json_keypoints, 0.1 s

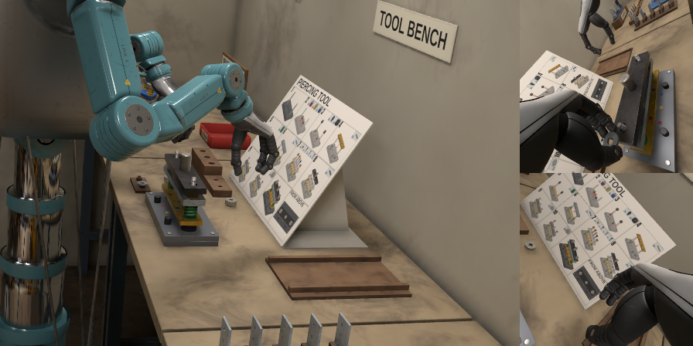R 388 -253 1009, 0 0 -100, 99 15 0, 42, tips 16 19 124, 23 76 125, 7 76 125. L 321 41 993, 0 0 -100, -60 80 0, 20, tips 15 -29 124, 24 -63 125, 7 -65 125. Base. Camera -370 -1679 1520, 46 83 -31, 89 -44 12
{"right": {"points": [387.4, -252.6, 1128.6, 356.7, -257.7, 1008.6, 418.3, -248.3, 1008.6], "thumb": [15.5, 18.8, 124.4], "index": [23.3, 75.8, 125.2], "middle": [6.6, 76.3, 124.9]}, "left": {"points": [321.5, 40.6, 1113.2, 309.5, 56.5, 993.2, 333.4, 24.6, 993.2], "thumb": [14.9, -29.1, 123.9], "index": [23.8, -62.6, 125.1], "middle": [6.8, -65.4, 124.7]}, "base": [0.0, 0.0, 0.000]}

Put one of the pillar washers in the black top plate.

{"right": {"points": [404.9, -295.6, 1119.6, 373.5, -303.3, 999.6, 436.5, -288.5, 999.6], "thumb": [15.6, 17.2, 124.6], "index": [23.0, 76.8, 125.2], "middle": [6.9, 77.0, 125.1]}, "left": {"points": [325.6, 11.6, 1108.2, 318.0, 21.5, 988.2, 332.6, 0.9, 988.2], "thumb": [15.3, -36.2, 122.0], "index": [23.3, -59.7, 124.2], "middle": [6.6, -62.2, 123.6]}}
